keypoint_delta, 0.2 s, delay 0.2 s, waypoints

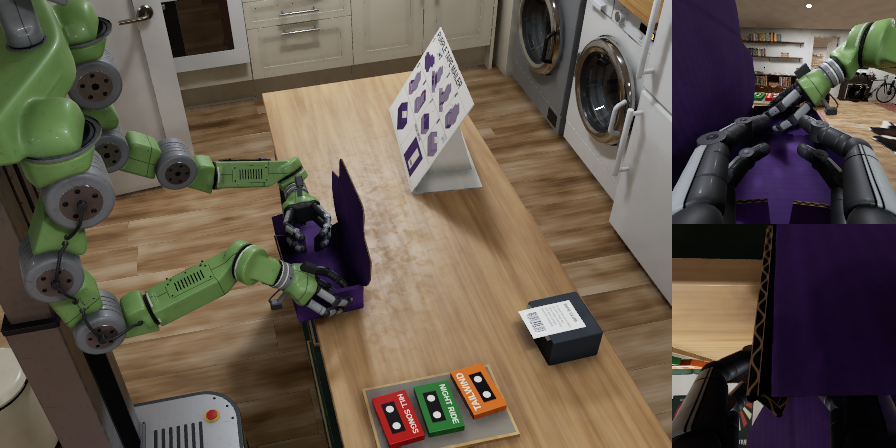R -55 1193 1122, 74 64 18, -24 0 97, 36, tips 18 -20 147, 18 32 147, -18 20 147, -18 -20 146. L -119 1152 1269, 25 5 -97, -97 -1 -25, 31, tips 19 23 147, 18 -24 147, -18 -24 146, -18 24 147. Base. Camera 2112, -4 66 75, 100 5 0

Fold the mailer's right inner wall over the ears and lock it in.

R503502499498499505500499496t500499499i500498500m500500500r500499499 L500508498493497498502498500t500500500i500500500m500499500r500500500 B500500500
